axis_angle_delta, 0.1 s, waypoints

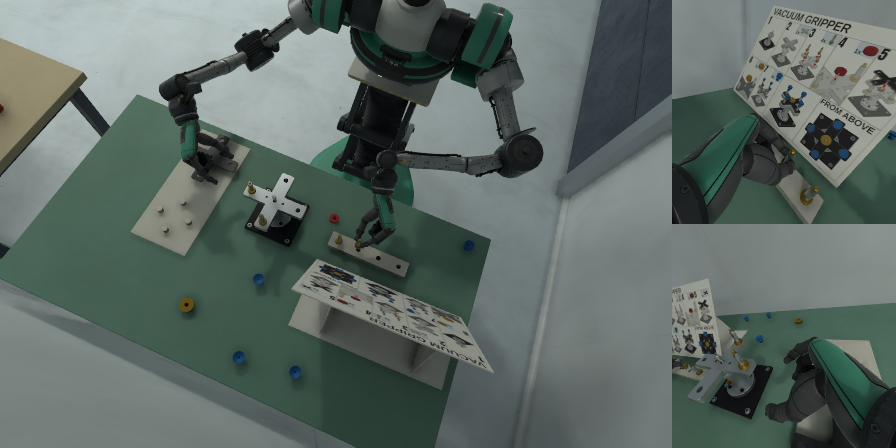R 581 -298 126, -1 77 -64, 100 1 0, 46, tips 15 5 124, 15 89 125, 6 44 74, -10 40 66, -21 39 59. L 594 119 75, 67 -33 -67, -44 -90 0, 1, tips 15 -33 124, 16 -55 126, 7 -44 67, -10 -40 60, -21 -40 54. Base. Camera 951 120 1004, -37 -8 -92, -39 92 8

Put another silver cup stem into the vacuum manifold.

right position: 0.0 0.0 -0.1; rotation: -0.53 -0.11 -0.84 0.5; gripper: 4.7; thumb: 0.0 0.0 0.0; index: 0.0 0.0 0.0; middle: 0.0 0.0 0.0; ring: 0.0 0.0 0.0; little: 0.0 0.1 -0.1
left position: 0.6 -3.9 5.7; rotation: 0.00 0.01 -1.00 4.8; gripper: 0.0; thumb: 0.1 -0.8 -0.2; index: 0.1 0.8 -0.3; middle: 0.0 -0.1 -0.2; ring: -0.1 -0.1 -0.2; little: 0.0 -0.1 -0.2
base: 0.0 0.0 0.0
